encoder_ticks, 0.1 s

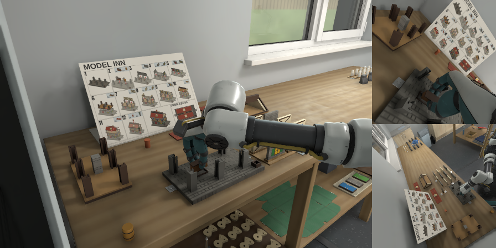R joints 12 5 80 -25 -68 42, 482 -348 45, -8 -9 -99, 76 -65 0, 12, tips 15 33 124, 24 60 125, 6 61 126, -10 43 56, -22 42 51. Torso joints 463. Base. Camera 349 199 400, 26 -88 -40, -96 -28 -2
2180,2106,2958,1767,1277,2531,12,15,33,124,24,60,125,6,61,126,-10,43,56,-22,42,51,463,0,0,2048

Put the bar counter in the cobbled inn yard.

2183,2104,2952,1761,1276,2534,0,16,43,122,23,55,124,6,56,124,-10,43,56,-22,42,51,463,0,0,2048
